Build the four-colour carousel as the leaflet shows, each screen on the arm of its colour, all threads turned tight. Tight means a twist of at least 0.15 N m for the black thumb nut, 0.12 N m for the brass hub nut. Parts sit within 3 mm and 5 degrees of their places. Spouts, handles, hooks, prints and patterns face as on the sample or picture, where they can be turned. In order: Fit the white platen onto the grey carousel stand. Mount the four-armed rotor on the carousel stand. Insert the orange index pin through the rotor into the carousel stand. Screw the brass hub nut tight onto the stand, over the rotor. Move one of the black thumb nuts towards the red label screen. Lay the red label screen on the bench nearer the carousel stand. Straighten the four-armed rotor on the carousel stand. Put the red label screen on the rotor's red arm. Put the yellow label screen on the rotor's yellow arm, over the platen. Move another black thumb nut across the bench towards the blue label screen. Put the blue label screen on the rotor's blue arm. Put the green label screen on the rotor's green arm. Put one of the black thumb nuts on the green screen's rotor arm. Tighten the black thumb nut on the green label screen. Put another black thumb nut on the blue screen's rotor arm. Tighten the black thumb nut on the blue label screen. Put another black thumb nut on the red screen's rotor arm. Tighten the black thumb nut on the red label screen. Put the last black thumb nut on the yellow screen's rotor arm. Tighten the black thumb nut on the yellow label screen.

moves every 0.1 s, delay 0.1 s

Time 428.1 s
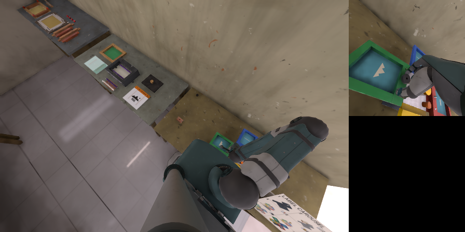C568 R611741273497599490578509561030t515516625i515579626m506544574e622605279

R506500511500497500500
R500500515
hold
hold
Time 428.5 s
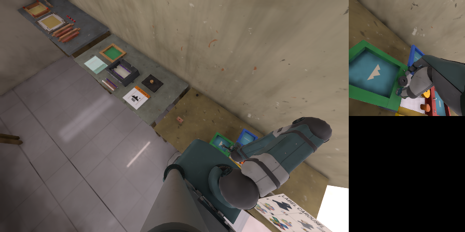C568 R613741275497599490578509562029t515516625i515577626m506544574e623604277

hold
hold
hold
hold
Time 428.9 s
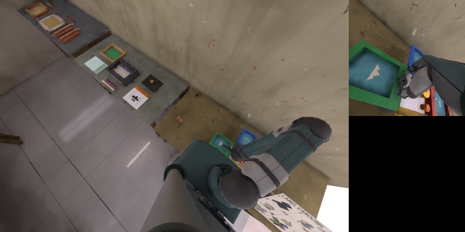C568 R613741275497599490578509562029t515516625i515577626m506544574e623604278

hold
hold
R500500501
hold
